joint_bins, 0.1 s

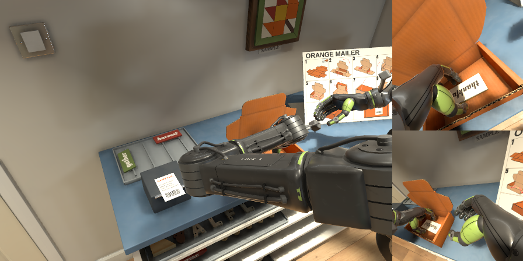R joints 18 70 -36 121 82 -25 48, 425 -168 141, -2 81 -58, 100 3 0, 37, tips 15 21 124, 21 72 126, 3 72 126, -12 72 122, -27 75 109. L joints 61 28 -89 112 25 -82 83, 446 38 25, 0 0 -100, -100 7 0, 53, tips 15 -13 124, 24 -81 126, 6 -82 125, -10 -40 64, -22 -39 58. Torso joints 381. Base. Camera -55 514 620, 75 -33 -58, -42 -90 -4

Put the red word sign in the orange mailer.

128 128 128 128 128 128 127 98 128 128 128 128 128 128 128 128 128 128 128 128 128 128 128 136 129 135 135 139 119 125 144 128 128 128 128 128 128 128 128 128 128 128 129 129 128 129 129 128 128 128
